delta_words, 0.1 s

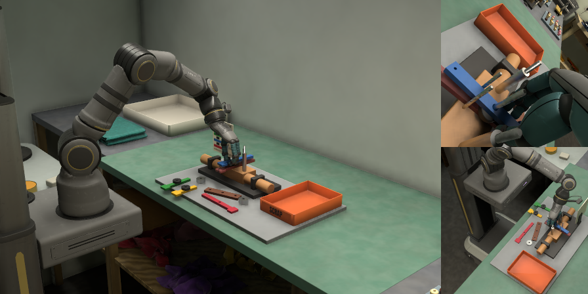R 21 622 1590, 0 100 0, 57 0 -82, 17, tips 13 25 104, 20 54 105, 5 55 105. Base. Camera 711, 0 34 94, 100 1 0

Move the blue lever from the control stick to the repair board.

R right 0 close 6t500503500i500496500m500496500 B500500500
